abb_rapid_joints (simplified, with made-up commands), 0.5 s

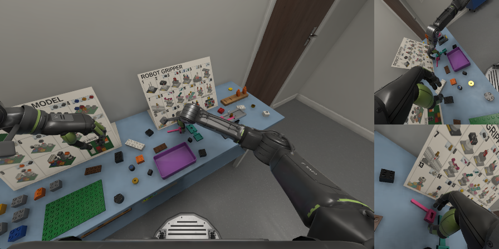R joints 59 12 -73 82 30 -70 51, 559 31 857, 1 -1 -100, 96 28 1, 44, tips 14 17 124, 23 76 125, 6 76 126, -10 40 66, -22 39 59. L joints 73 96 -65 130 107 -60 -18, 334 300 1039, 0 1 -100, -64 77 0, 17, tips 15 -31 124, 24 -63 125, 7 -63 125, -10 -40 66, -21 -39 59. Torso joints 436. Base. Head 0 49. Camera 101 3 1402, 66 0 -75, 0 -100 0
T_ROB_R: MoveAbsJ [59.5,12.0,-72.8,81.7,29.8,-70.4,51.5], v10, fine, tool0;
T_ROB_R: g_MoveTo 43.6;
T_ROB_R: Set_thumb [14.5,17.4,124.2];
T_ROB_R: Set_index [23.5,76.1,125.4];
T_ROB_R: Set_middle [5.9,76.0,125.5];
T_ROB_R: Set_ring [-9.7,40.2,65.9];
T_ROB_R: Set_little [-21.6,38.8,59.4];
T_ROB_L: MoveAbsJ [73.3,96.4,-65.0,130.5,107.2,-59.7,-18.1], v10, fine, tool0;
T_ROB_L: g_MoveTo 16.7;
T_ROB_L: Set_thumb [15.0,-31.1,124.2];
T_ROB_L: Set_index [24.0,-62.8,125.1];
T_ROB_L: Set_middle [6.7,-62.9,125.2];
T_ROB_L: Set_ring [-9.9,-40.0,65.8];
T_ROB_L: Set_little [-21.2,-39.1,59.3];
Set_torso [435.7];
Set_base [0.0,0.0,0.0];
Set_head [0.0,48.7];

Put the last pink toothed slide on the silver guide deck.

T_ROB_R: MoveAbsJ [58.4,11.1,-73.2,79.4,28.6,-68.5,51.5], v40, fine, tool0;
T_ROB_R: g_MoveTo 43.5;
T_ROB_R: Set_thumb [14.6,17.2,124.2];
T_ROB_R: Set_index [23.4,76.2,125.4];
T_ROB_R: Set_ring [-9.8,40.0,65.7];
T_ROB_R: Set_little [-21.4,38.8,59.5];
T_ROB_L: MoveAbsJ [73.3,96.4,-65.0,130.5,107.1,-59.7,-18.1], v10, fine, tool0;
T_ROB_L: g_MoveTo 16.5;
T_ROB_L: Set_thumb [15.0,-30.7,124.5];
T_ROB_L: Set_middle [6.5,-62.6,125.4];
T_ROB_L: Set_ring [-9.9,-40.0,65.4];
T_ROB_L: Set_little [-21.0,-39.1,59.3];
Set_head [-0.1,48.7];
